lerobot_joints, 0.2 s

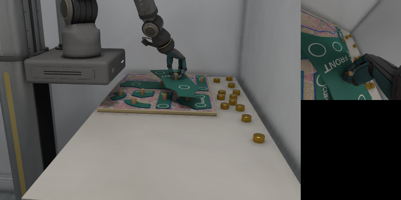R joints 47 34 52 143 9 -15 -52, 383 98 92, 0 0 -100, 82 58 0, 9, tips 12 28 105, 18 50 105, 3 49 105. Torso joints 566. Base. Camera 423 -1047 365, -11 94 -31, 99 12 0
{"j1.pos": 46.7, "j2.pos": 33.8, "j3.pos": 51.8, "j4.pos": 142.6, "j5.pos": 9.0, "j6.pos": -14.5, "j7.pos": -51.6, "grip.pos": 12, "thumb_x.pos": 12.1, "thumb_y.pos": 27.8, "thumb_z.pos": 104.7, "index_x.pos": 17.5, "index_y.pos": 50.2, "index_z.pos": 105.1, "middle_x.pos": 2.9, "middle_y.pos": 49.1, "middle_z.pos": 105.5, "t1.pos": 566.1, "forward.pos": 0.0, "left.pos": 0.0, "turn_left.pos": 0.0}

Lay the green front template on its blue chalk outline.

{"j1.pos": 37.5, "j2.pos": 35.9, "j3.pos": 51.5, "j4.pos": 139.7, "j5.pos": 7.1, "j6.pos": -11.1, "j7.pos": -54.4, "grip.pos": 0, "thumb_x.pos": 13.1, "thumb_y.pos": 35.6, "thumb_z.pos": 102.5, "index_x.pos": 17.1, "index_y.pos": 45.3, "index_z.pos": 104.0, "middle_x.pos": 3.2, "middle_y.pos": 47.2, "middle_z.pos": 104.2, "t1.pos": 566.1, "forward.pos": -0.1, "left.pos": 0.0, "turn_left.pos": 0.0}
